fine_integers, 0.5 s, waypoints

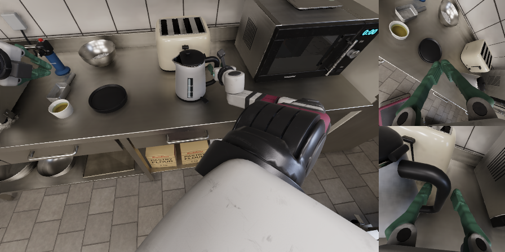R 377 -641 134, 68 -63 -38, -68 -74 0, 44. L 646 -112 320, 49 -56 -67, 10 -72 68, 0. Camera 93 -57 600, 33 -44 -83, -80 -60 0
37696,-64105,13440,21570,-8396,14512,4368,64563,-11231,31964,23420,3625,5611,0

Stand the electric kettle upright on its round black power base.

38469,-64810,13009,21572,-8396,14509,368,64548,-11246,31963,23419,3619,5605,47
